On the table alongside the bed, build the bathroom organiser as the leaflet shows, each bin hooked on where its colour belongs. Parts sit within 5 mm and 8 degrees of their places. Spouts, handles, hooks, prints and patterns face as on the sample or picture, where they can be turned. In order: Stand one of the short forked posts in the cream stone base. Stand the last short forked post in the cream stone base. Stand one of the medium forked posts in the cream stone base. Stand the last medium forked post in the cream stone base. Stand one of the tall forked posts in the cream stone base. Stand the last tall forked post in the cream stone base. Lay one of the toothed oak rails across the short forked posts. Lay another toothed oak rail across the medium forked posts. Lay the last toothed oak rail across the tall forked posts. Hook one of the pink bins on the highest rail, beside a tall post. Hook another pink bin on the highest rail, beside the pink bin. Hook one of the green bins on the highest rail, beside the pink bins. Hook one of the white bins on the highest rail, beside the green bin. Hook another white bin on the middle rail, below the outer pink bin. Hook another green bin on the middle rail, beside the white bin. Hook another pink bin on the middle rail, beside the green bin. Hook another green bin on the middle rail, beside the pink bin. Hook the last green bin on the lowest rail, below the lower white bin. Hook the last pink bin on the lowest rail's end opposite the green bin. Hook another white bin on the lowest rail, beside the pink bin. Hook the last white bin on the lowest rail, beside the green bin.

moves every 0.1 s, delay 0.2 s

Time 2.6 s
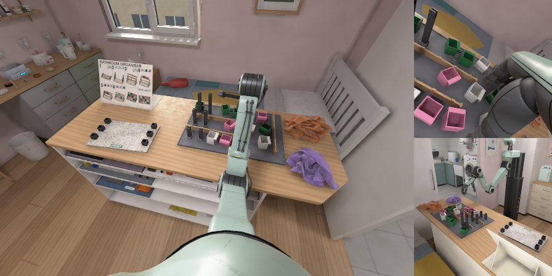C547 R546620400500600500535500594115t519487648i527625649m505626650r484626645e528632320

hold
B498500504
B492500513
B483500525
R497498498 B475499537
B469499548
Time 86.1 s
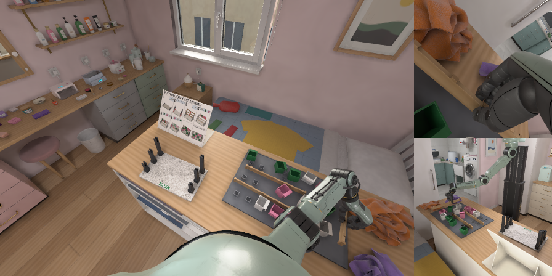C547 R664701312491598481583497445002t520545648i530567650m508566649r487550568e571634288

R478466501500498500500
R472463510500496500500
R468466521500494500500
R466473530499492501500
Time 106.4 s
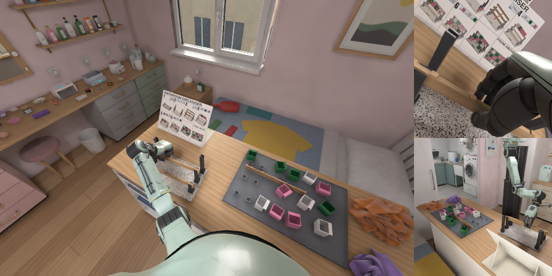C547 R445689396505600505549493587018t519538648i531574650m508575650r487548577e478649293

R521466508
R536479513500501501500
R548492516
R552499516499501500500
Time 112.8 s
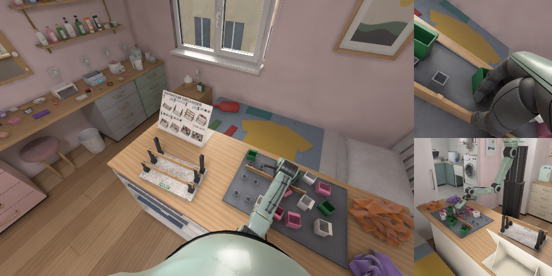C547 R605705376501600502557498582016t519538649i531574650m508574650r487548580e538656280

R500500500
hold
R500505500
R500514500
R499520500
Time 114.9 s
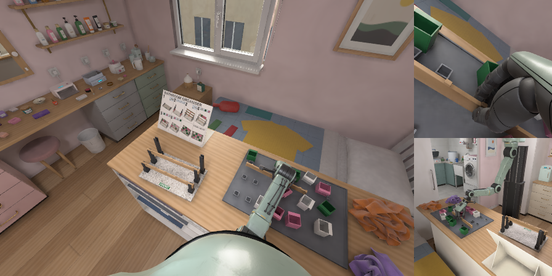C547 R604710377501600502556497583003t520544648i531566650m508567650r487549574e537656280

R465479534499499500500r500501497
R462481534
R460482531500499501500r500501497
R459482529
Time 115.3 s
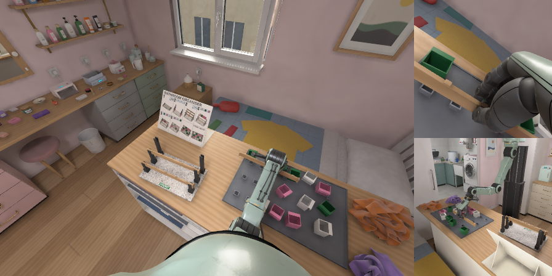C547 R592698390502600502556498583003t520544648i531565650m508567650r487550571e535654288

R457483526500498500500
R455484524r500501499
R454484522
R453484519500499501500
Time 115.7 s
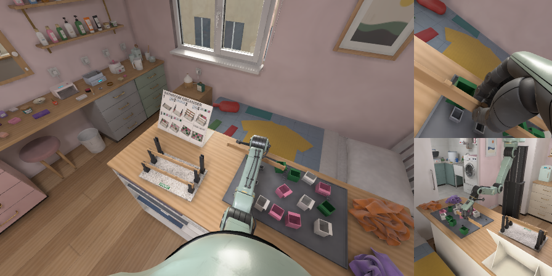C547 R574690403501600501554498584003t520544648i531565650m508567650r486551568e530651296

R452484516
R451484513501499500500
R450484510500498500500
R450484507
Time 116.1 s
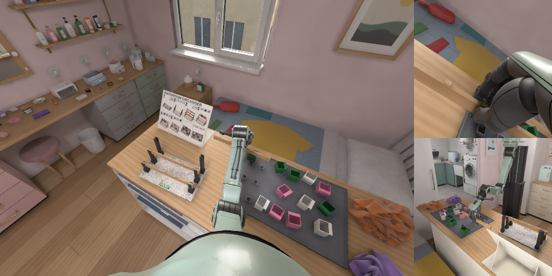C547 R553683411501600501554498584003t520544648i531565650m508567650r486551567e522649301

R449485505
R449486502500499501500
R449486498
R449486495500499500500
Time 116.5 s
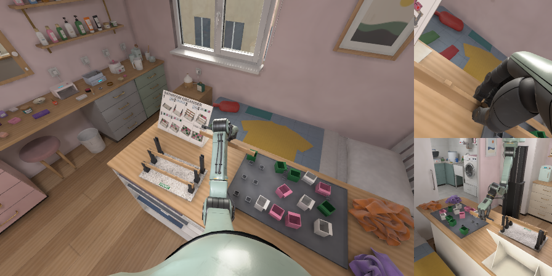C547 R531676415501600502552498585003t520544648i531565650m508567650r486551567e513648304

R450486493500499500500
R449487491
R450487488500498500500
R450488486
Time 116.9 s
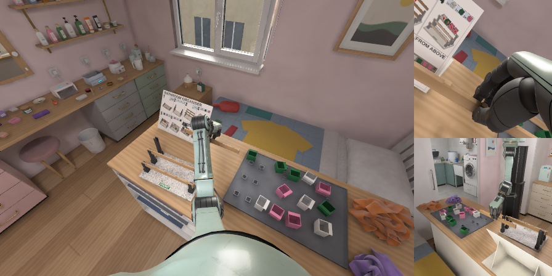C547 R508670413501600502551497586003t520544648i531565650m508567650r486551567e504647305

R450490484499499501500
R451490483499499501500
R452495485
R451501490
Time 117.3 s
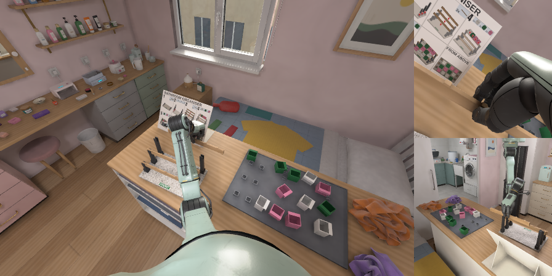C547 R486665407501600502550497587003t520544648i531565650m508567650r486551567e494647303

R460508500500499500500
R476515512
R490514515
R498507508
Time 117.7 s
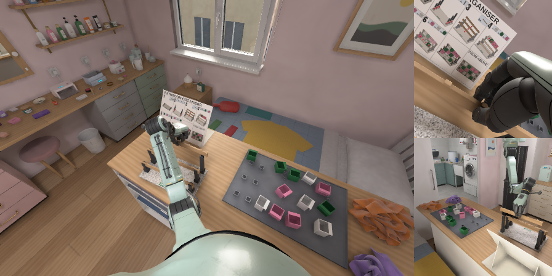C547 R465665403501600502549497587003t520544648i531565650m508567650r486551567e485646302

R501501502500500501500
R501499499
hold
hold
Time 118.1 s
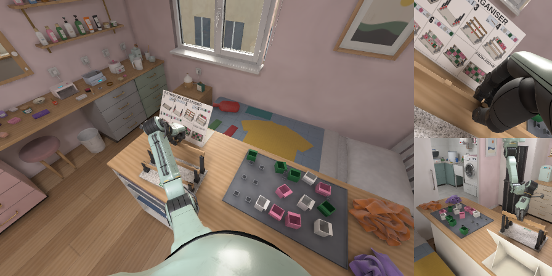C547 R462669407501600502548498587003t520544648i531565650m508567650r486551567e483644304

R501503501501500498500
R501505501502499497500
R500506499502499497500
R500506499
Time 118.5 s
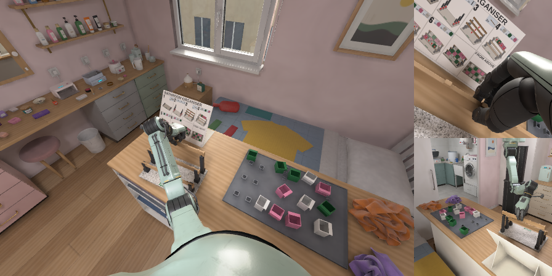C547 R463669407502600502548497587003t520544648i531565650m508567650r486551567e484644303

R501506500
R501506500
R501506500
R500506500
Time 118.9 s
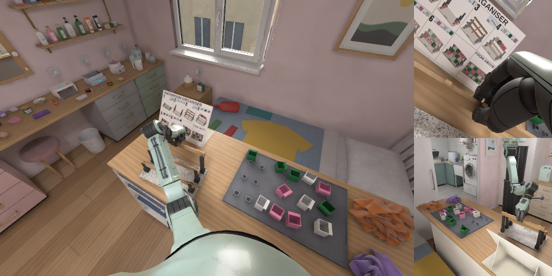C547 R463672407504600504548494588003t520544648i531565650m508567650r486551567e484645302

R500506500i498494498m499492496
R500506500
hold
hold
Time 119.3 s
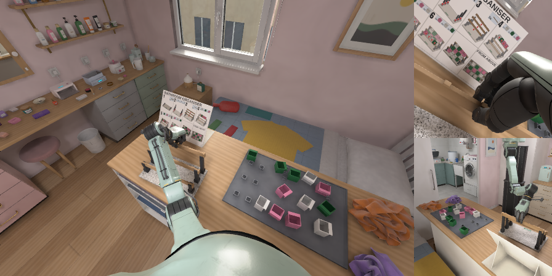C547 R463675407504600504547494588003t520544648i531565650m508567650r486551567e484646301

hold
R500505499
R500510500501500500500
R500511500
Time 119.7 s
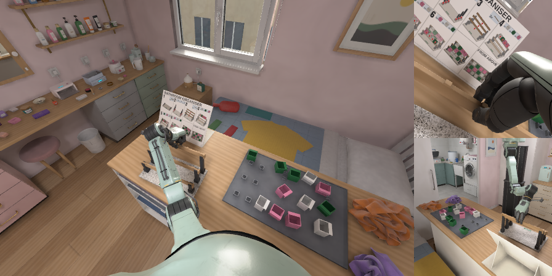C547 R463676407504600504547494588003t519544648i531566650m507567650r486551567e484646301

R500508500501500500500
hold
R500501500
hold
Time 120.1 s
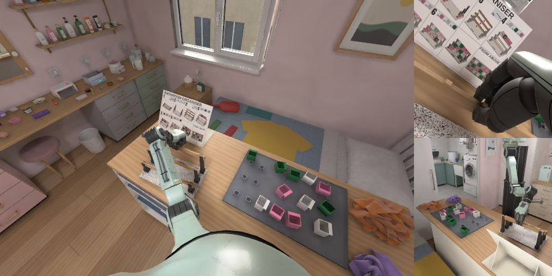C547 R463680407504600505547493588003t519544648i531566650m507567649r486551567e485647300

hold
Rt501507498i499497499m500496498
Rt501500500i500500501m500499500
Rt500499500i500501500m500501500
hold
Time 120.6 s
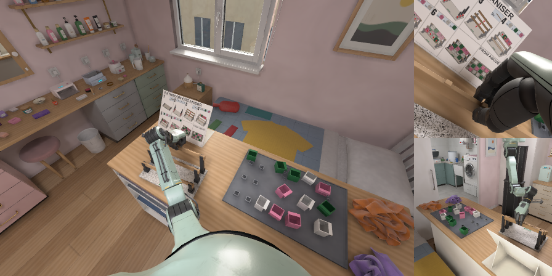C547 R463680407504600506547493588004t519543649i531566650m508567650r486551567e485647300

Rt500499500i500501499m500501500
Ri500502500m500501500
Rt500495500i500506500m500506500r500500501
Ri500507500r500498506
Rt500497500i500505500
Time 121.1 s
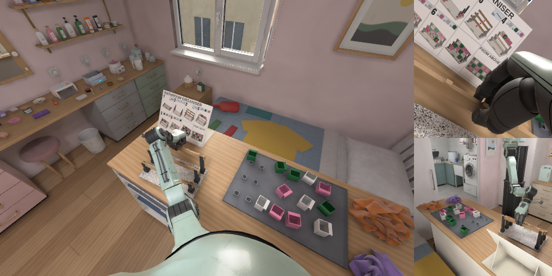C547 R463680407504600505547493588008t519542649i531568650m508569650r486551567e485647300

Rr500499506
R500495500t500502500i500499500m501499500r500499506
R500485499r500499506
R504473497
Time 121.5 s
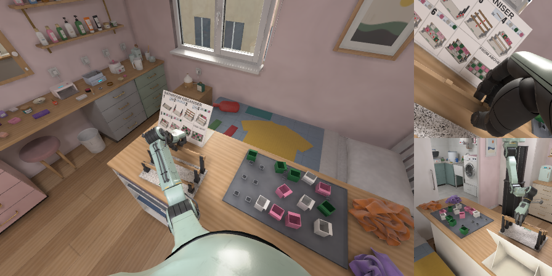C547 R463680407504600505547493588018t519538649i531574650m508574650r487549573e485647300

R510463494
R522466487r500500501
R535480478500499500500
R544494472500498500500
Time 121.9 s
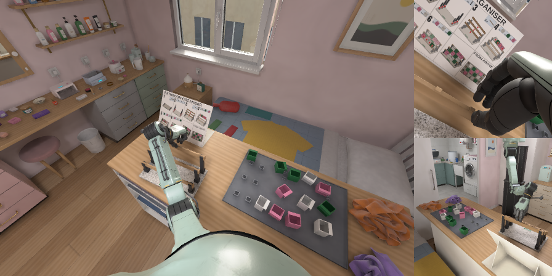C547 R465669406504600506547493588015t519539649i531573650m509573650r487548579e485646301

R547501469
R548505469499499499500
R547508470499498499500
R546509470
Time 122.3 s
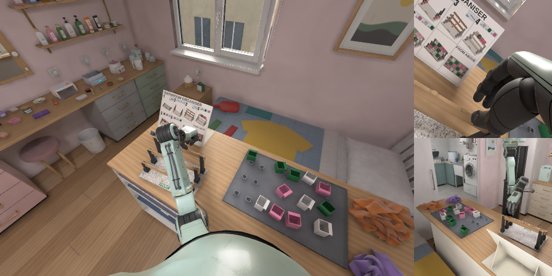C547 R482664395504600507546492589015t519539649i531573650m509573650r487548580e494654292

R546510470500499500500
R546510471500499500500
R546510470499499500500
R545510471499499499500
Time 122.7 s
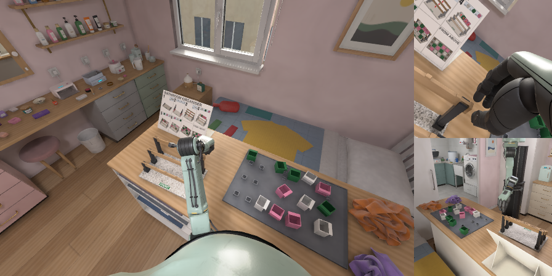C547 R503668381504600507543492590015t519539649i531573650m509573650r487548580e504661278

R545511471500499499500
R545511471500499500500
R545511471500499500500
R546511471500499499500
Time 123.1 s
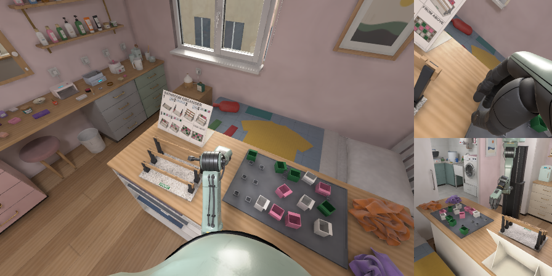C547 R523672368504600507542492591015t519539649i531573650m509573650r487548580e510665263

R545512470500499499500
R545512470500499500500
R545512471500499500500
R545512471500499499500
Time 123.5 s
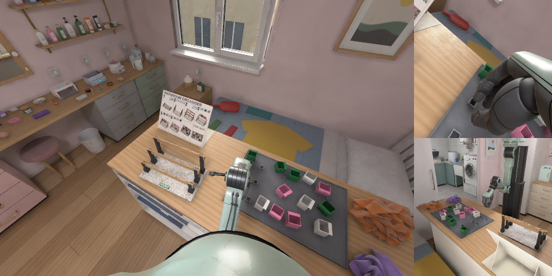C547 R543677355503600507540492591015t519539649i531573650m509573650r487548580e511666251

R545512471500499499500
R545512472500499499500
R545513471499499499500
R544513471499499499500
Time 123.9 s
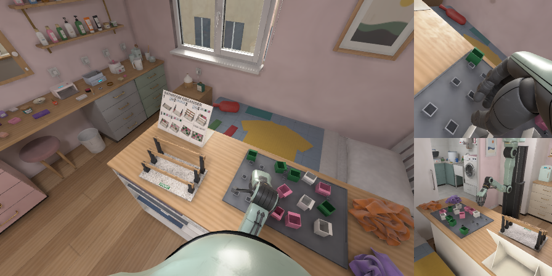C547 R563682342503600508538492592015t519539649i531573650m509573650r487548580e510667246

R545512471500499500500
R545512471500499500500
R545513471499499499500
R544514472499499499500
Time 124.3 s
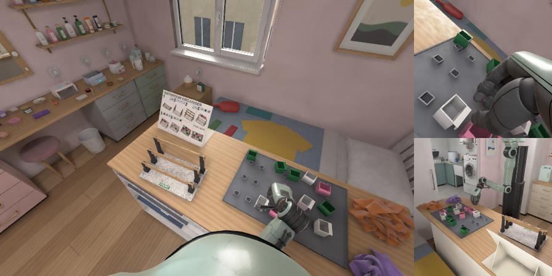C547 R583688329503600508536491593015t519539649i531573650m509573650r487548580e512667247

R543514472
R537514476500499499500
R526514483
R514510491
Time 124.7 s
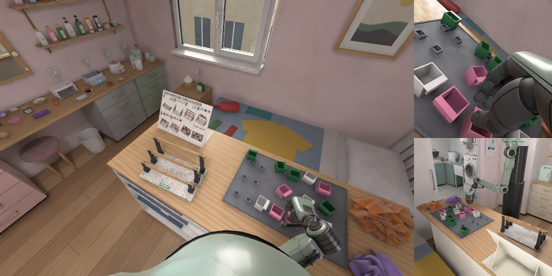C547 R603694317503600508534491594015t519539649i531573650m509573650r487548580e520666250

R505504497499500500500
hold
hold
hold
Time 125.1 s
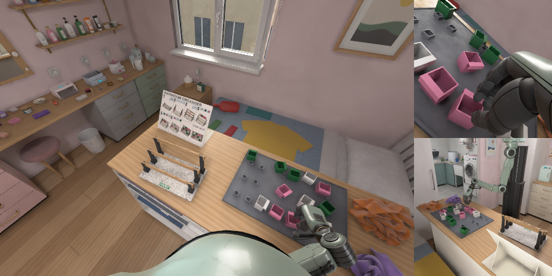C547 R610698312502600508533491594015t519539649i531573650m509573650r487548580e525665250

R499510500
R499520500
R499522500
R500519500t500502500i500498500m500498500
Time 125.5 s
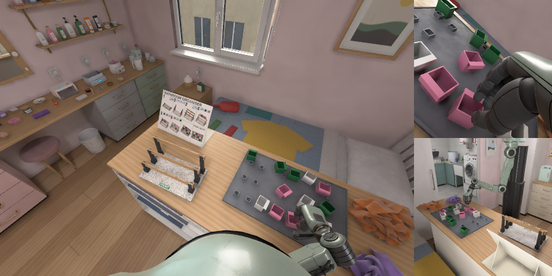C547 R610700312503600508533492594015t519539649i531573650m509573650r487548580e524666250

R500515500t500505500i500495500m500495500
R500511500t500505500i500495500
Rt500505500i500495500m500495500
Rt500505500i500494500m500495500
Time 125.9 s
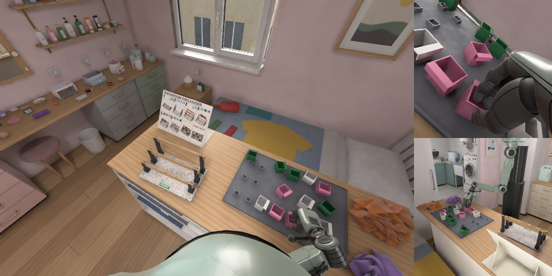C547 R610709312502600508533492594011t519541649i531571650m509571650r487548580e523666249

Rt500505500i500494500m500495500
Rt500501500i500499500m500499500
Rt501506497i499498498m499498498r500500499
R500501499t501512496i498496498m499496497r500500496
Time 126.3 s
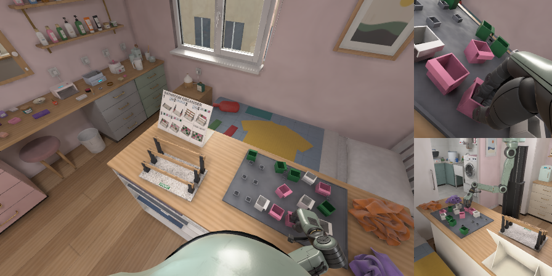C547 R610710312503600508533492594000t519546649i531565651m509565650r487548580e522666249

R500499500t502514494i498494497m499494496
R500490500t502513495r500500496
R500479500i499493497m500494497r500500497
R500469500t501512496r500500497
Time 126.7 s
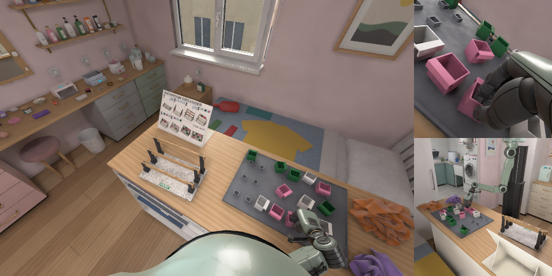C547 R610710312503600508533492594000t519547648i530565650m508565649r487548577e522666249

R500462500i499493498r500501497
R499454501
R498448502m499494498r500501497
R495446503
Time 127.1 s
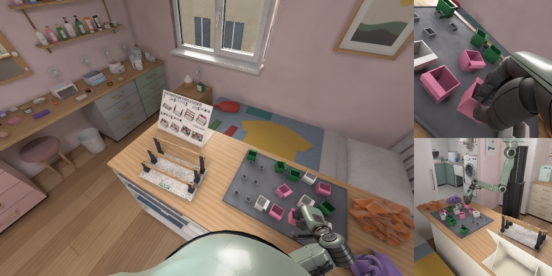C547 R610697312503600508533491594000t519547648i531564650m509565649r487549573e524666250

R491447505r500501497
R484451509500501500500
R475455514
R466463520500501501500r500501499
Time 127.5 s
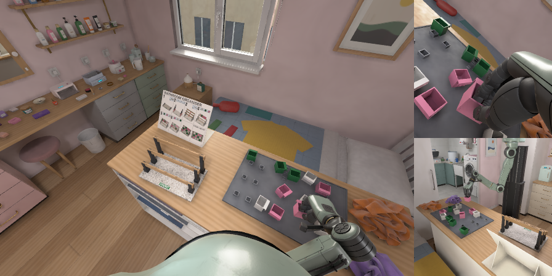C547 R608674313503600508533491594000t519547648i531564650m508565650r487550569e531664253

R460473523500501501500
R455481525500501501500
R453487526500501501500
R453492526500501501500
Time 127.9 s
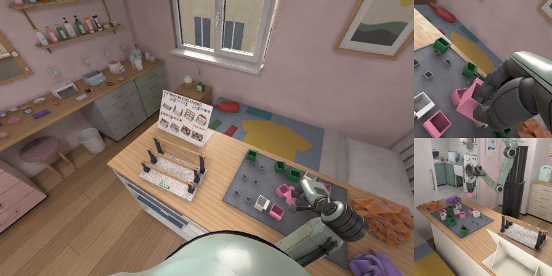C547 R594658321504600508535491593000t519547648i531564650m508565650r486551568e532664257

R453494526500502500500
R453497526
R454498526501501501500
R455500525501501501500
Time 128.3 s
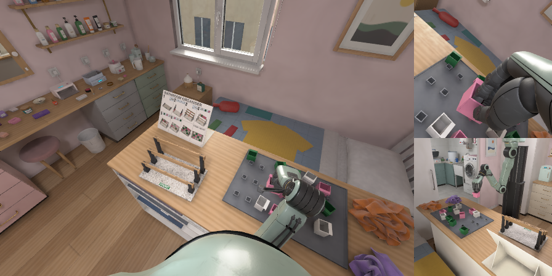C547 R573653332504600507538492592000t519547648i531564650m508565650r486551568e525665260

R456501524501501500500
R457501523501502500500
R457502523
R456503525500501501500
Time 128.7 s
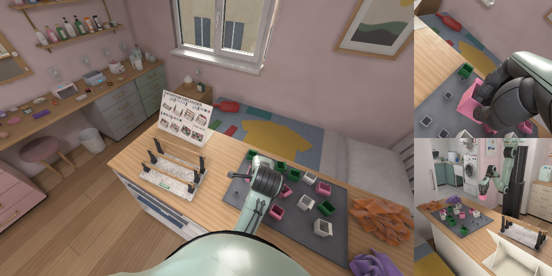C547 R553653343504600507540491591000t519547648i531564650m508565650r486551568e518665261

R454503526500501501500
R452504526500501501500
R452505526501501501500
R453505526501502500500
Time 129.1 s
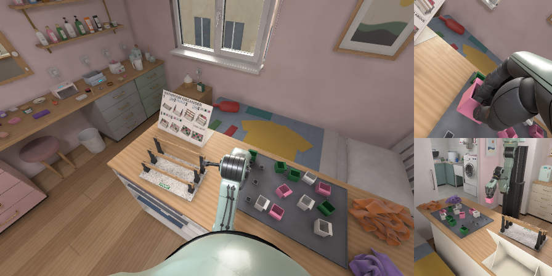C547 R533654354504600507542492590000t519547648i531564650m508565650r486551568e513665265

R453505526
R452505526500501501500
R452506526500501501500
R453507526500502501500
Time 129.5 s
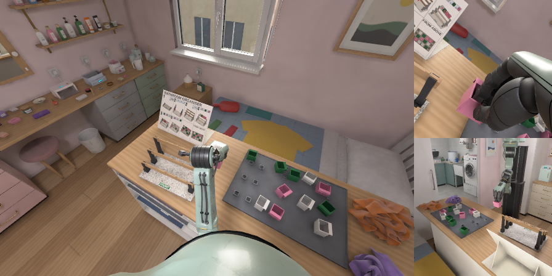C547 R512657366505600507544491589000t519547648i531564650m508565650r486551568e507663272

R453508526
R458510523501501500500
R466513519501501500500
R478517512
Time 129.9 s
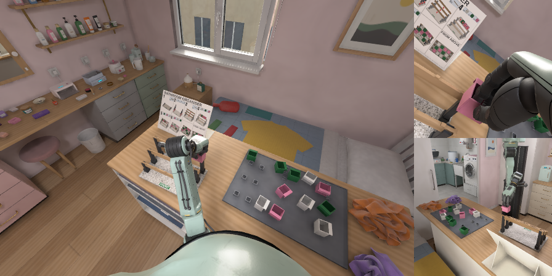C547 R491660378504600506547492588000t519547648i531564650m508565650r486551568e498659281

R491521505
R500521500
R502516499
R501509499
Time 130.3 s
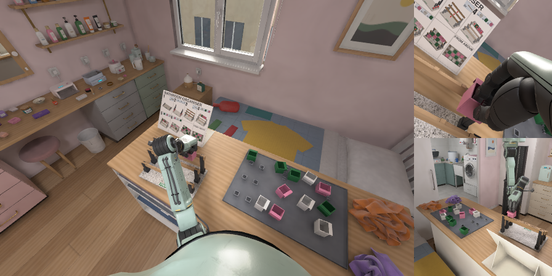C547 R480667383505600507548492587000t519547648i531564650m508565650r486551568e494658283

R500503500
R500501500
hold
hold
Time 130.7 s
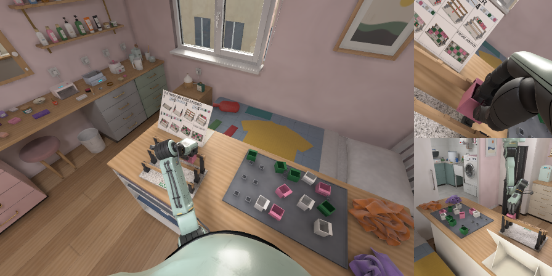C547 R480672383505600507548492587000t519547648i531564650m508565650r486551568e495659281

R502501501502499500500
R502503503503498499500
R503504504503498499500
R503505504503498500500
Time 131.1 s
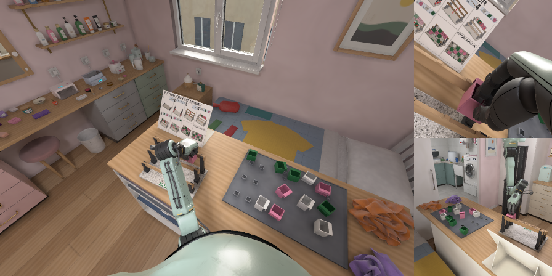C547 R480672384504600508547490588000t519547648i531564650m508565650r486551568e496660280

R502506503
R501507501
R500508500
R500508499
